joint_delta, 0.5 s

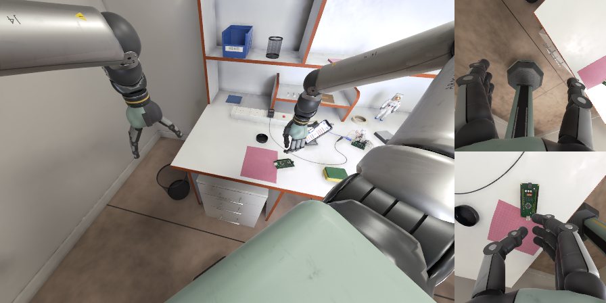R joints -13 123 -17 111 -50 19 -49, 387 -541 141, 0 0 -100, -97 24 0, 7, tips 0 -13 145, 23 11 147, 0 11 147, -23 12 147. L joints 127 -3 -119 76 -69 43 -103, 559 -36 292, 0 0 -100, 0 -100 0, 126, tips 0 76 145, 23 -74 147, 0 -74 147, -23 -74 147. Torso joints 675. Base. Camera 122 -44 650, 57 -35 -74, -52 -85 0

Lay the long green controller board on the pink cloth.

R479468492473508477530543t500477500i500522500m500523500r500522500 B500500500
